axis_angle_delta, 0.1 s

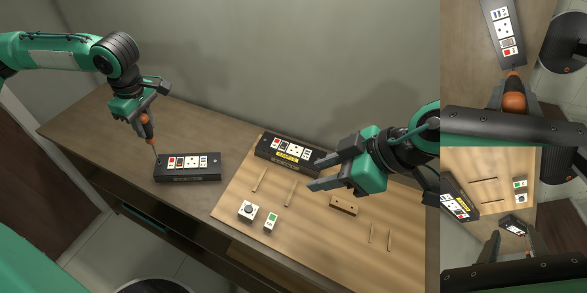R 506 -322 244, 0 56 -83, -100 1 1, 46. L 480 113 204, 0 0 -100, -100 -7 0, 29. Base. Camera 195 -291 635, 56 34 -76, 48 -88 -4

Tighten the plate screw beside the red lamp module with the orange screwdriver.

right position: 0.0 0.0 0.0
left position: 0.0 0.0 -0.5; rotation: 0.00 0.00 -1.00 27.2; gripper: 1.9
base: 0.0 0.0 0.0
